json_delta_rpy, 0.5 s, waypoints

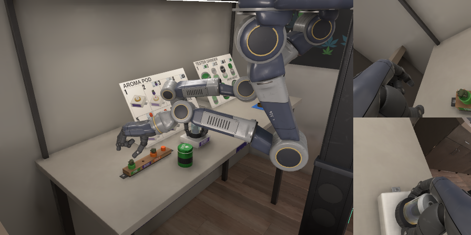R 444 -30 45, 0 0 -100, -62 -78 0, 51, tips 10 14 124, 23 80 125, 4 81 125, -13 74 121, -27 77 109. L 421 363 131, 29 28 -91, -78 -49 -40, 25, tips 15 -19 124, 15 -75 126, 6 -44 74, -10 -40 66, -21 -39 60. Base. Camera -186 794 550, 62 -69 -39, -75 -67 -1

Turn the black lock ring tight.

{"right": {"position": {"x": -0.9, "y": 0.2, "z": 0.2}, "rotation": {"roll": 0.1, "pitch": 0.1, "yaw": -0.8}, "grip": 0.61, "thumb": {"thumb_x": -0.2, "thumb_y": -4.5, "thumb_z": 0.2}, "index": {"index_x": 0.3, "index_y": 4.0, "index_z": 0.3}, "middle": {"middle_x": 0.0, "middle_y": 3.7, "middle_z": 0.2}, "ring": {"ring_x": 0.0, "ring_y": 4.0, "ring_z": 0.0}, "little": {"little_x": 0.0, "little_y": 4.1, "little_z": 0.0}}, "left": {"position": {"x": -0.1, "y": 0.0, "z": 0.0}, "grip": 0.25, "thumb": {"thumb_x": 0.0, "thumb_y": -1.0, "thumb_z": 0.0}, "index": {"index_x": -0.1, "index_y": 0.2, "index_z": 0.0}, "middle": {"middle_x": -0.8, "middle_y": -0.2, "middle_z": -0.7}, "ring": {"ring_x": 0.0, "ring_y": 0.0, "ring_z": -0.9}, "little": {"little_x": 0.2, "little_y": 0.1, "little_z": 0.1}}, "base": {"forward": -0.2, "left": -0.1, "turn_left": 0.0}}
